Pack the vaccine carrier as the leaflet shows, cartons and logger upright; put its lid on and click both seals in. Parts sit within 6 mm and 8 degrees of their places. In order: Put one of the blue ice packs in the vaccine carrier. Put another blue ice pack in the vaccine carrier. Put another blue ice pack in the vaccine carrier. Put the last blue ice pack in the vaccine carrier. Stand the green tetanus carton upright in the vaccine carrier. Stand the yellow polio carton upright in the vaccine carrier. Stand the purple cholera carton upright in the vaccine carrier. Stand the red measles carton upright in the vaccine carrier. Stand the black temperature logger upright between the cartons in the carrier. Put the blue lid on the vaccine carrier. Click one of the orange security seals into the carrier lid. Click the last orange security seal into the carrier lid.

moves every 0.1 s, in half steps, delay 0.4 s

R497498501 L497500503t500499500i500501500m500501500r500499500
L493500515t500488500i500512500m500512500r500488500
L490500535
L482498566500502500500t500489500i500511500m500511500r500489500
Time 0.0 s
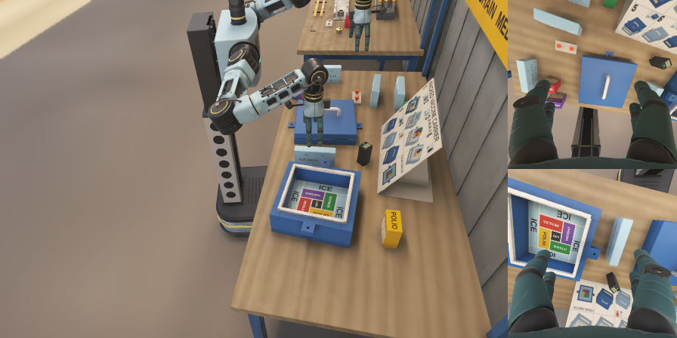C545 R535680479500600500501500600112t519434631i519566631m481566631r481434631e464652471 L593653585500600500499500400112t519566631i519434631m481434631r481566631e536616634

L476498595t500489500i500511500m500511500r500489500
L471498617498504499500t500489500i500511500m500511500r500489500
L470498627500504500500t500489500i500511500m500511500r500489500
L469498629500506500500t500491500i500511500m500511500r500489500
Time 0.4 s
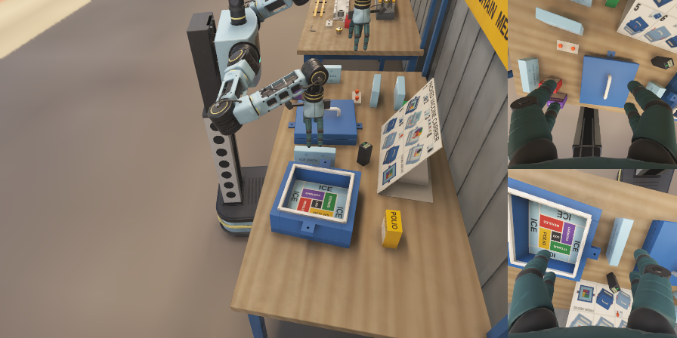C545 R535680479500600500501500600112t519434631i519566631m481566631r481434631e464652471 L592653588500600500499500400095t519555631i519444631m481444631r481556631e537615637

L469500629501506503500t500496500i500504500m500504500r500496500e468492618
L468500631499506502500t500497500i500504500m500504500r500496500e462496612
L468500631501506503500t500495499i500508499m500508499r500492499
L470502633501506503500t500481497i500528495m500528495r500472495
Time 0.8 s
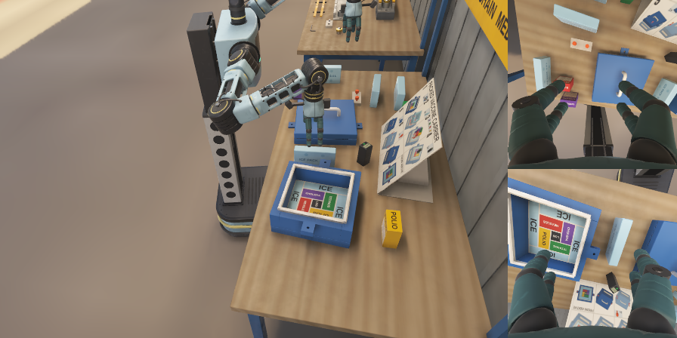C545 R535680479500600500501500600112t519434631i519566631m481566631r481434631e464652471 L588653607501600500497500400071t519543631i519456631m481456631r481544631e536609660

R499498504 L470506631502506501500t500491499i500512499m500512499r500488499
L472522628500506500500t500505500i500494500m500494500r500506500
L472540621502506501500
L475564610501506503500
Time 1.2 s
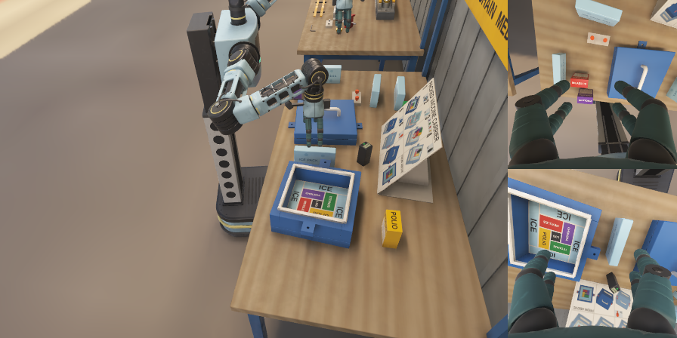C545 R535680479500600500501500600112t519434631i519566631m481566631r481434631e464652471 L583653629501600500493500400057t519537631i519463631m481463631r481537631e530608681

L478584596501508503500e459544564
L483602576
L484612560502506501500
L486620546500506500500
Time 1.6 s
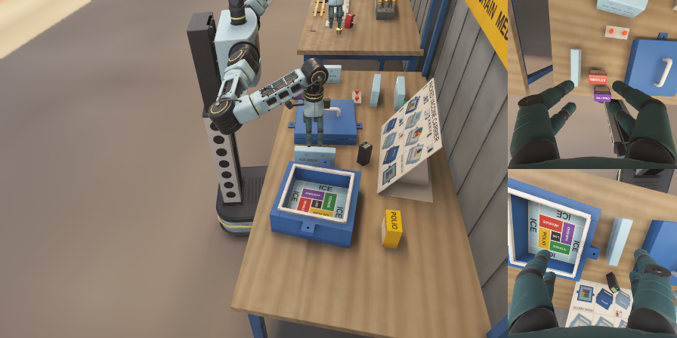C545 R535680479500600500501500600112t519434631i519566631m481566631r481434631e464652471 L579658650501600500489500401055t519536631i519465631m481465631r481535631e521613698

L490624535500506500500
L492626525500506500500
L494624517e504534508
L494612511501504498500e505526504
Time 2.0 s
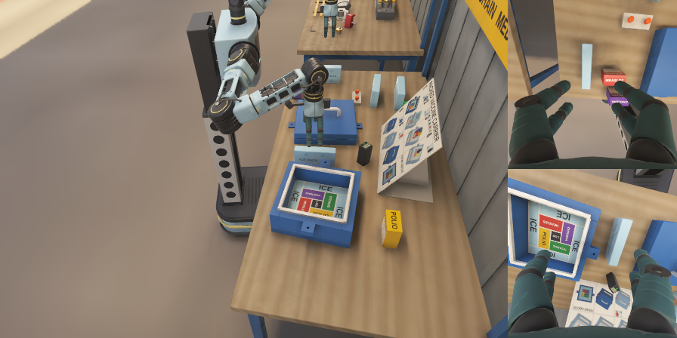C545 R535680480500600500501500600112t519434631i519566631m481566631r481434631e464652471 L576675663500600500485500401060t519538631i519462631m481462631r481538631e515621709

L496590505
L497560503
L497530501
hold
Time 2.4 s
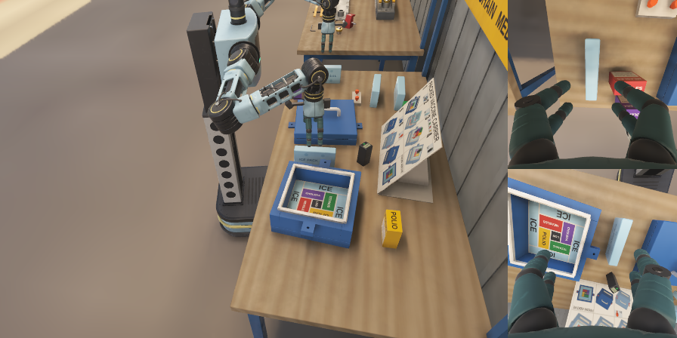C545 R535680480500600500501500600112t519434631i519566631m481566631r481434631e464652471 L575697668499600500483500402060t519538631i519462631m481462631r481538631e514630712

L497502501
hold
hold
hold
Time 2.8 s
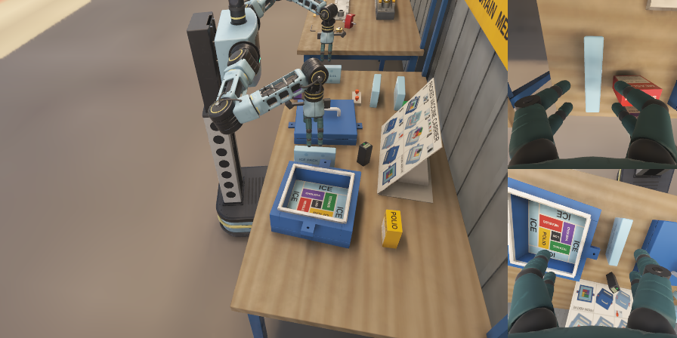C545 R535680480500600500501500600112t519434631i519566631m481566631r481434631e464652471 L575707668500600500481500402060t519538631i519462631m481462631r481538631e515632712

hold
hold
L497498501
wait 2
L497504501t500499500i500501500m500501500r500499500
L498526499t500495500i500505500m500505500r500495500
L498550499499502502500
L498566499t500495500i500505500m500505500r500495500e517528493
L500568500t500495500i500505500m500505500r500495500e511534498
L498556499t500495500i500505500m500505500r500495500e510526497
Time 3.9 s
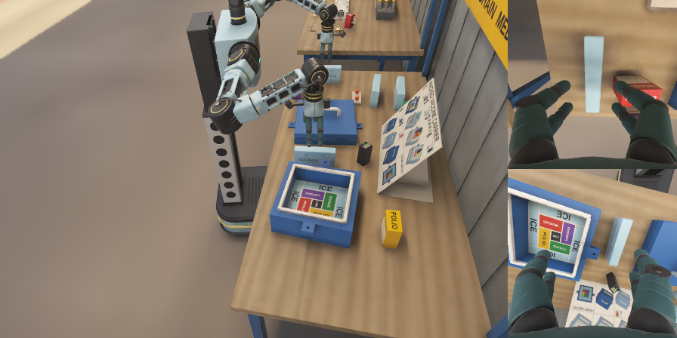C545 R535680480500600500501500600112t519434631i519566631m481566631r481434631e464652471 L575708668500600500482500402059t519538631i519462631m481462631r481538631e515633712

L497540501t500495500i500505500m500505500r500495500
L497520501t500496500i500505500m500505500r500495500
L497508501t500496500i500505500m500505500r500495500
Lt500496500i500505500m500505500r500495500
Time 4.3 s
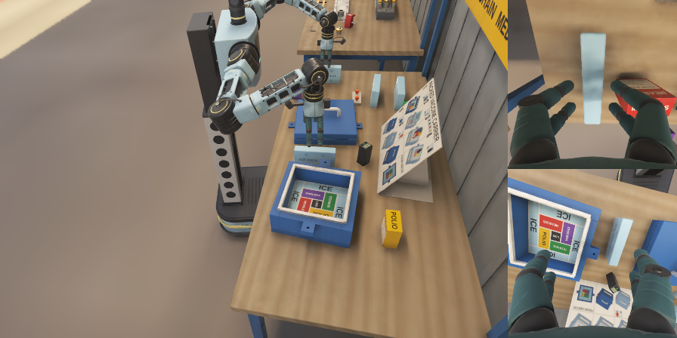C545 R535680479500600500501500600112t519434631i519566631m481566631r481434631e464652471 L575717668499600500481500402048t519532631i519467631m481467631r481533631e518637711

Lt500496500i500505500m500505500r500495500
Lt500496500i500505500m500505500r500495500
Lt500501500i500505500m500505500r500499500
Lt500497500i500505499m500505499r500495499
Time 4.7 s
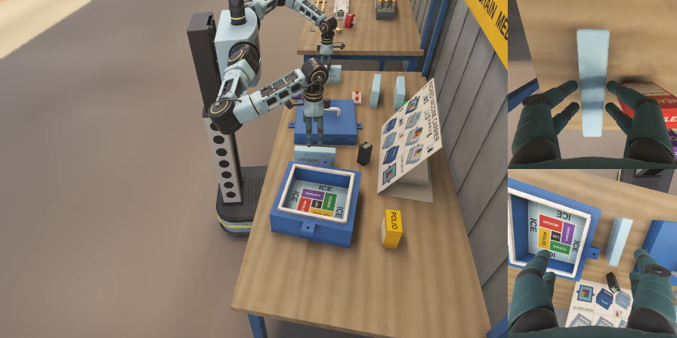C545 R535680480500600500501500600112t519434631i519566631m481566631r481434631e464652471 L575723668499600500481500402037t519526631i519473631m481473631r481527631e519639711

Lt500491498i500514496m500513496r500486496
Lt500485495i500521492m500521492r500477492
Li500522491m500522491r500477491
L497488501t500486495
L497466501
L498434499
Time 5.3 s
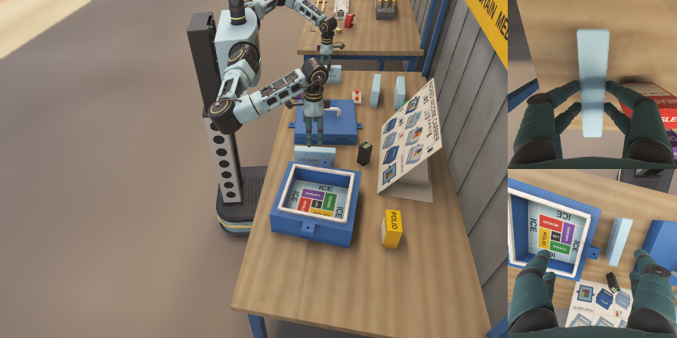C545 R535680480500600500501500600112t519434631i519566631m481566631r481434631e464652471 L575723668499600500481500402029t519523631i519478631m481478631r481523631e519639711

L499402496
L499380483501498498500
L503372465500490500500
L505382441500480500500
L508398414500472500500e540450457
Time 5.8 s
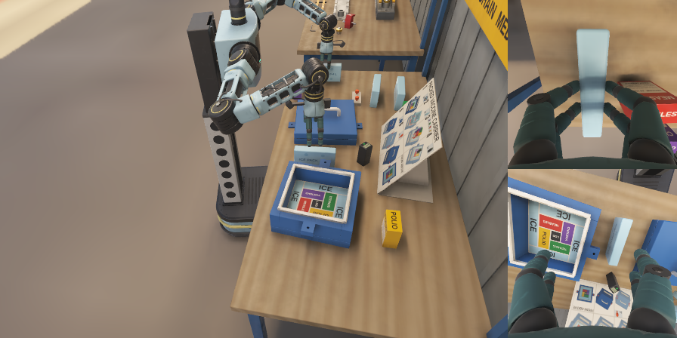C545 R535680480500600500501500600112t519434631i519566631m481566631r481434631e464652471 L575718668500600500481500402028t519522630i519478631m481478631r481522631e517638711

L511422392500464500500e554450440
L511444379500458500500e562456428
L512464371500454500500e566466417
L511480367498452499500e565472408
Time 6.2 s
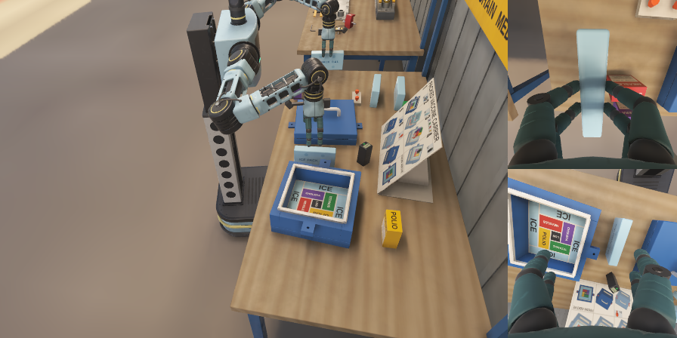C545 R535680480500600500501500600112t519434631i519566631m481566631r481434631e464652471 L576698663500600500486500401028t519522630i519478631m481478631r481522631e517632711

L511492367498452499500
L512496365498452499500
L512496365498452499500
L512496365498454499500
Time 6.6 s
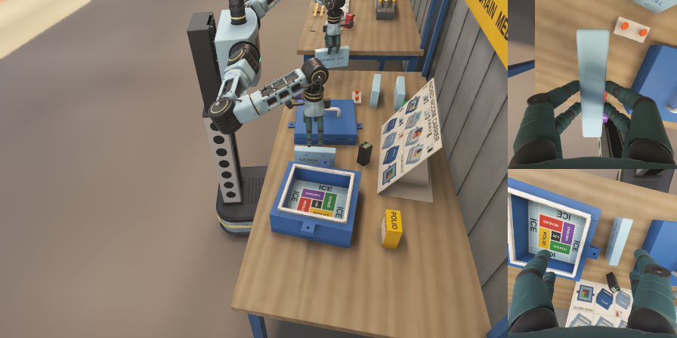C545 R535680479500600500501500600112t519434631i519566631m481566631r481434631e464652471 L579687640500600501513501401028t519522630i519478631m481478631r481522631e530623695

L513496369498458499500
L513496375499462497500
L511496394499470497500
L507498418499478497500
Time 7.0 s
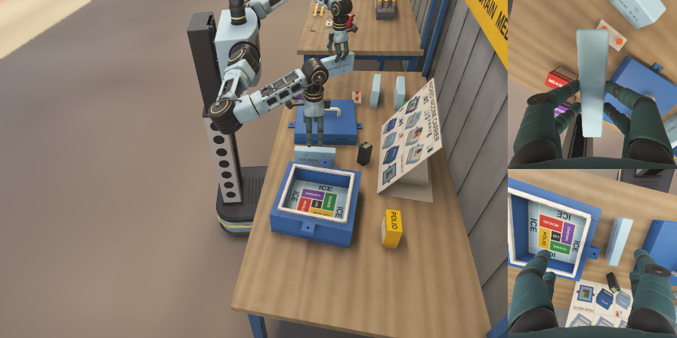C545 R535680479500600500501500600112t519434631i519566631m481566631r481434631e464652471 L581687620499600500538501407028t519522630i519478631m481478631r481522631e537621681

L503498448
L500496475498494499500
Le498496487
hold
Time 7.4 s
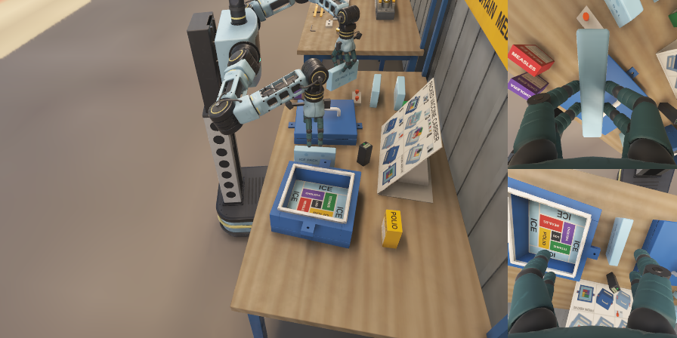C545 R535680479500600500501500600112t519434631i519566631m481566631r481434631e464652471 L583687598499600501558501419028t519522630i519478631m481478631r481522631e542622662

hold
hold
hold
B501498495
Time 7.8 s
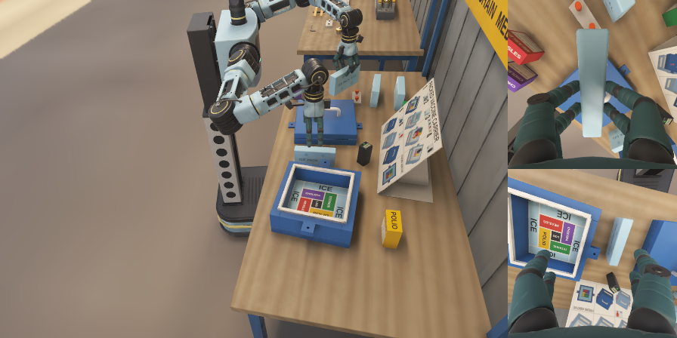C545 R535680479500600500501500600112t519434631i519566631m481566631r481434631e464652471 L584687590499600500563500422028t519522630i519478631m481478631r481522631e543623655

B503495486
B506491476
B508487467
B510483459
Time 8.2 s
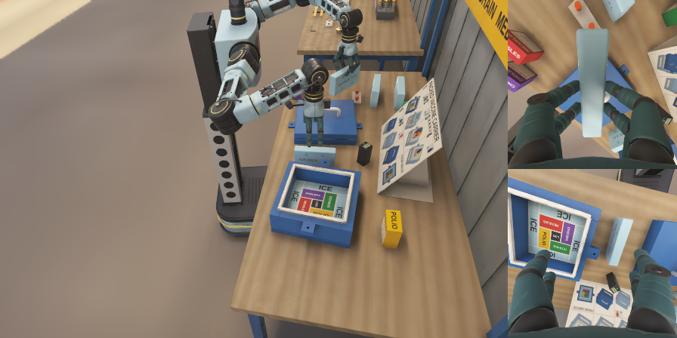C545 R535680479500600500501500600112t519434631i519566631m481566631r481434631e464652471 L584687590499600500563500422028t519522630i519478631m481478631r481522631e543622655

B512480451
L497496501 B514477443
B515475436
B515473431
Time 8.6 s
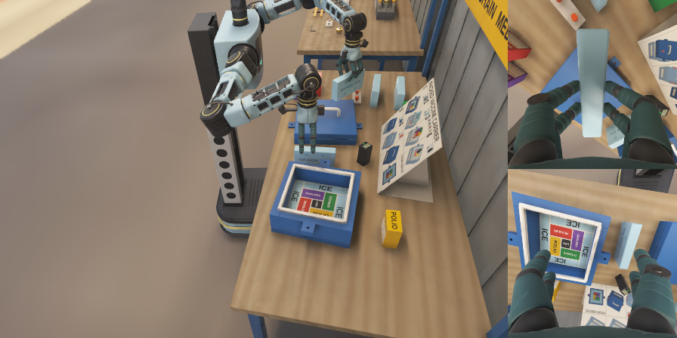C545 R528680469500600500509500600112t519434631i519566631m481566631r481434631e457652467 L586687576499600500556500417028t519522630i519478631m481478631r481522631e548622645

B516471427
B517469423
B518468421
B518468420
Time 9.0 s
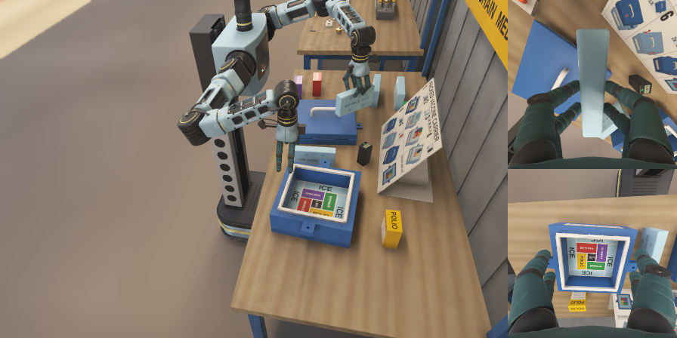C545 R506680445500600500530500595112t519434631i519566631m481566631r481434631e435652457 L585687538499600500538500407028t519522630i519478631m481478631r481522631e564622611

B518468421
B517469422
B516470425
B516471428
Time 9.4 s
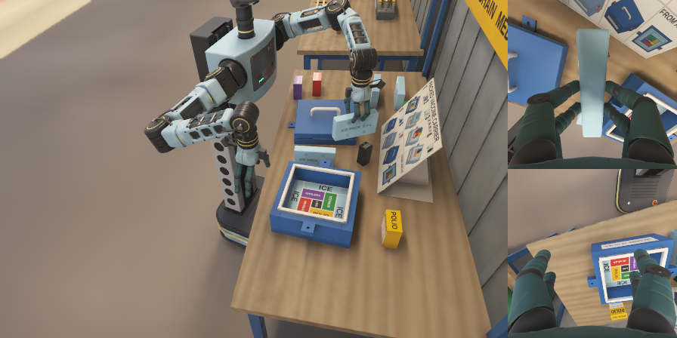C545 R480680426500600500549500587112t519434631i519566631m481566631r481434631e416652454 L576687500499600500518500402028t519522630i519478631m481478631r481522631e570622582

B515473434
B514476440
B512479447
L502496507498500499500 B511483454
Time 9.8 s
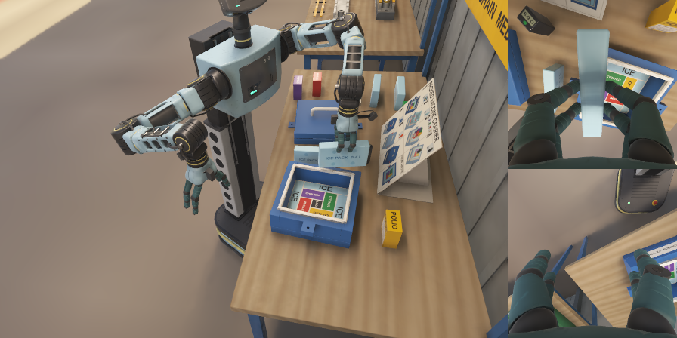C545 R446680413500600500568500573112t519434631i519566631m481566631r481434631e390652454 L557687462499600500494500400028t519522630i519478631m481478631r481522631e570622542

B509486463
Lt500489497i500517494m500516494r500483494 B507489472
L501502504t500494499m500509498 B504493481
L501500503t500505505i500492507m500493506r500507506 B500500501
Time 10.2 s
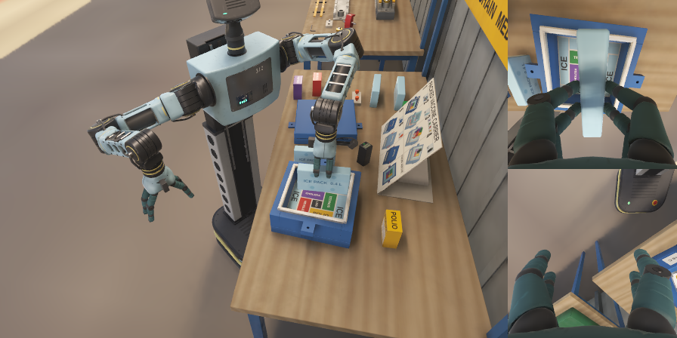C545 R419681407500600501580500560112t519434631i519566631m481566631r481434631e370652458 L537687436500600500476500403028t519522630i519478631m481478631r481522631e563622511

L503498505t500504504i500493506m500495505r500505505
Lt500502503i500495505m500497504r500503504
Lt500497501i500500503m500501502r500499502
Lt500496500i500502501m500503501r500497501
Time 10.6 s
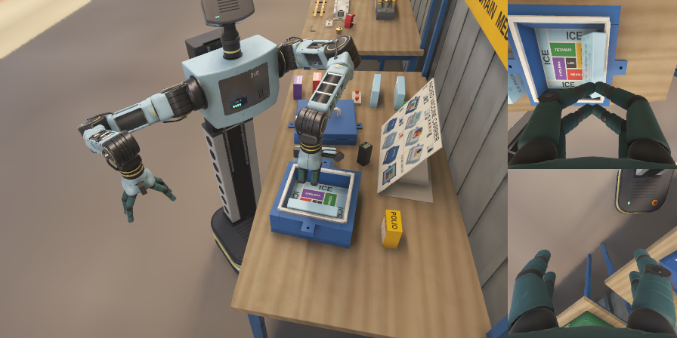C545 R408681406500600501584499555112t519434631i519566631m481566631r481434631e361652462 L527687427500600500470500405000t519510628i519496626m481493627r481507627e559622498

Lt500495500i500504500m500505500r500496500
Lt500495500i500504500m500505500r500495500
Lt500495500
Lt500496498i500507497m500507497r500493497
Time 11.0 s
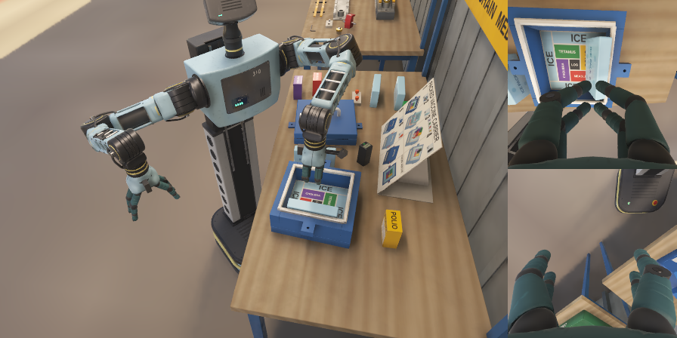C545 R410680407500600500583500555112t519434631i519566631m481566631r481434631e362652461 L529687429500600500471500404002t519510631i519492631m481491631r481509631e559622499

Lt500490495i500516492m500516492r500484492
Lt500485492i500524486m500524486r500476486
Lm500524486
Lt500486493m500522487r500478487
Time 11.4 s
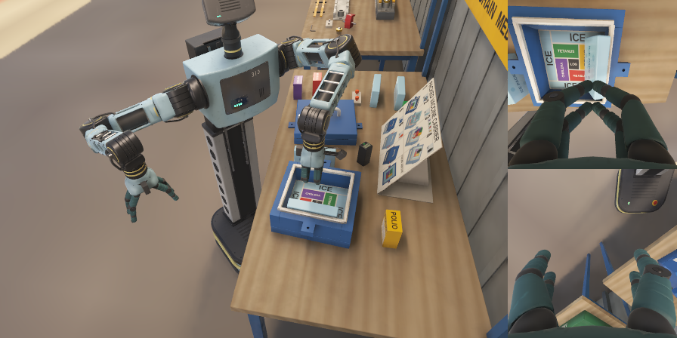C545 R410680407500600500583500555112t519434631i519566631m481566631r481434631e362652461 L529687429500600500471500404000t519507632i519493632m481493632r481507632e559622499

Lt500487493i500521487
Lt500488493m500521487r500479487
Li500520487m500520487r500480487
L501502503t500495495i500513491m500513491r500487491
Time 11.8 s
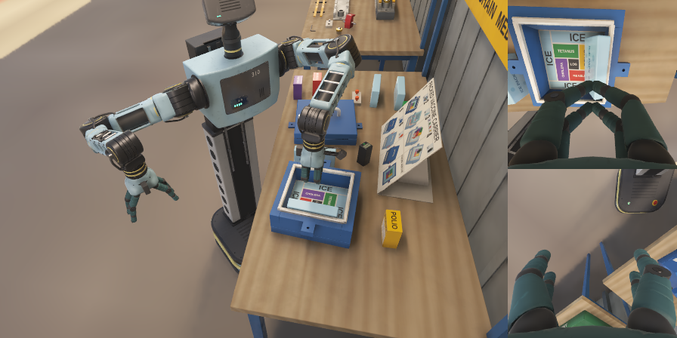C545 R409680407500600500583500555112t519434631i519566631m481566631r481434631e362652461 L529687429500600500471500404000t519505630i519495631m481495631r481505631e559622499

L503508499t500513500i500491499m500492499r500508499
L501516496500502500500t500529501i500470501m500471501r500529501
L503520492t500531502i500465502m500467501r500533501
L503524492t500521501i500473501m500474501r500526501
L504526489t500508500i500487500r500513500
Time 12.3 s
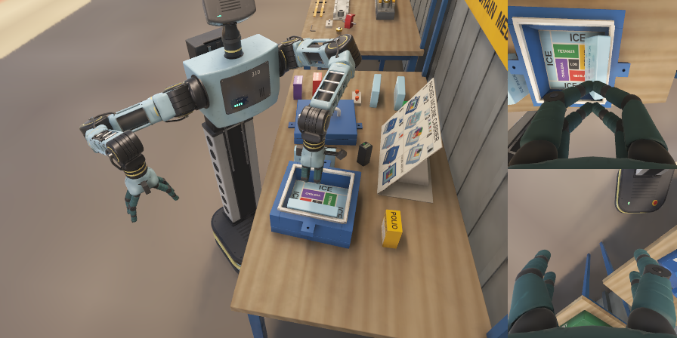C545 R409680407500600500583500555112t519434631i519566631m481566631r481434631e362652461 L529687429500600500471500404000t519506630i519496630m481495630r481505630e559622499

L502528488t500501500i500496500m500496500r500504500
L501528490500502500500t500499500
L501528492i500501500m500501500r500499500
L503526492t500499500
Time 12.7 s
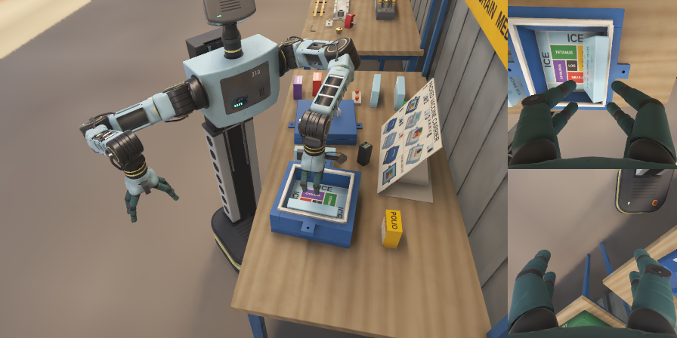C545 R409680407500600500583500555112t519434631i519566631m481566631r481434631e362652461 L529690427500600500470500405054t519536631i519467631m481467631r481533631e558624498

L501526496t500499500
L501526498t500499500i500501500
L500524500t500499500r500499500
L499524502t500499500i500502500m500501500r500498500
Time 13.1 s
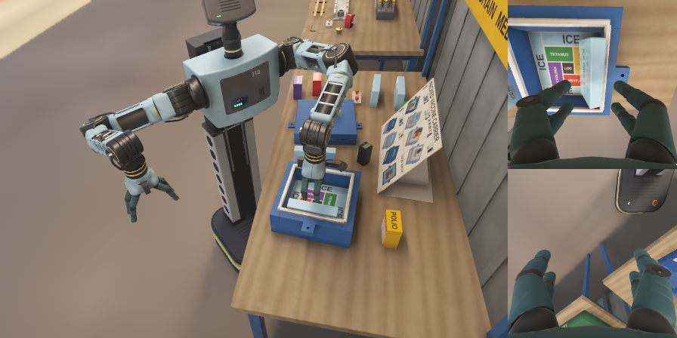C545 R409680407500600500583500555112t519434631i519566631m481566631r481434631e362652461 L530696425500600501469500405058t519537631i519463631m481463631r481537631e556628495

L501520503t500499500
L501520503i500501500
L501518503
L499520504
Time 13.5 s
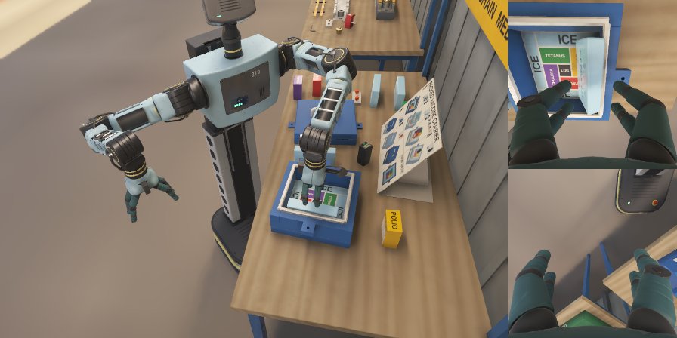C545 R409680407500600500583500555112t519434631i519566631m481566631r481434631e362652461 L530700424500600500469500405056t519536631i519464631m481464631r481536631e556631494

L499518504
L499518504
L501518503
L501520503
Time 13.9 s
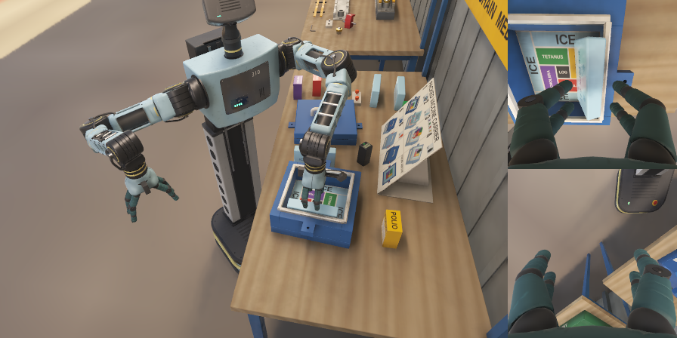C545 R409680407500600500583500555112t519434631i519566631m481566631r481434631e362652461 L530704424500600500469500405055t519535631i519465631m481464631r481535631e556633494

L501522503
L501524504
L501524504
L501522504
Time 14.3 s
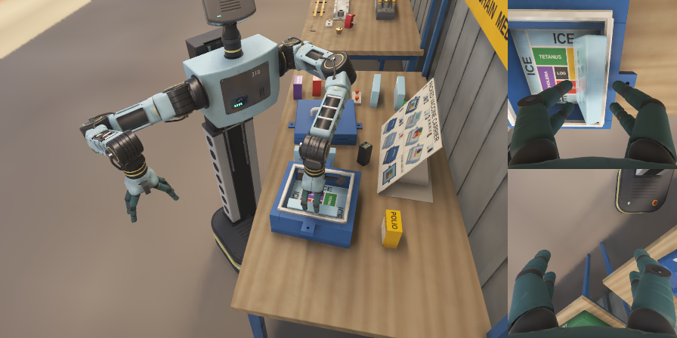C545 R409680407500600500583500555112t519434631i519566631m481566631r481434631e362652461 L530707424500600500469500405055t519535631i519465631m481464631r481535631e556634494

L501516504
L501512504
L502506507
L502502511
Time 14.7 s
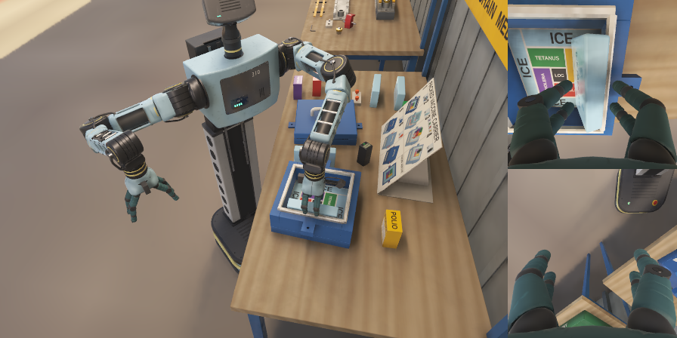C545 R409680407500600500583500555112t519434631i519566631m481566631r481434631e362652461 L530711424500600500469500405055t519535631i519465631m481464631r481535631e556636493

L505498516
L506498519
L506498519
L506500519
